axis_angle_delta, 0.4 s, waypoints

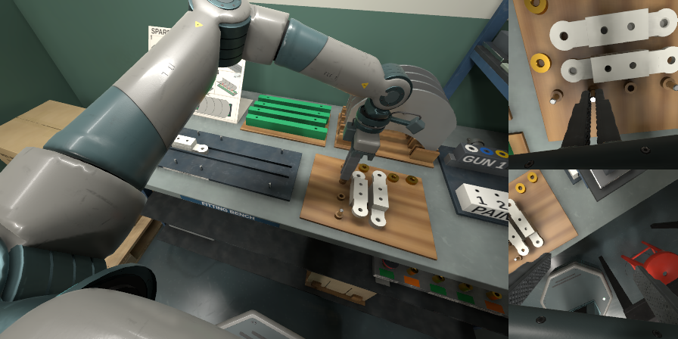R 420 -283 312, 7 -10 -99, -54 -84 4, 128. L 607 -26 46, -1 0 -100, -99 -13 0, 8. Base. Head 26 48. Camera 127 33 512, 61 29 -74, 43 -90 0

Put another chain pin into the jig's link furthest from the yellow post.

right position: 0.0 0.0 0.0
left position: -0.6 3.2 5.4; gripper: 0.0
base: 0.0 0.0 0.0
